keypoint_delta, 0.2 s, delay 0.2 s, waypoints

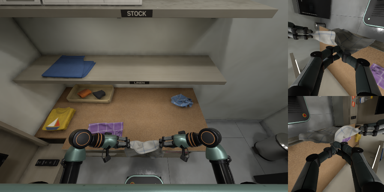R 94 597 171, -71 70 8, -69 -72 8, 0, tips 0 -7 145, 12 1 145, -12 4 146. L -84 597 171, 71 70 10, -69 72 -9, 0, tips 0 12 143, 12 3 144, -12 5 144. Base. Head 0 50. Camera 1669, 0 77 64, 100 0 0

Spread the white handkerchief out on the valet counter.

R500541500500500499500500499t500525485i500484491m500481490 L500540500500501500500501500t500481490i500513492m500514492 B500500501
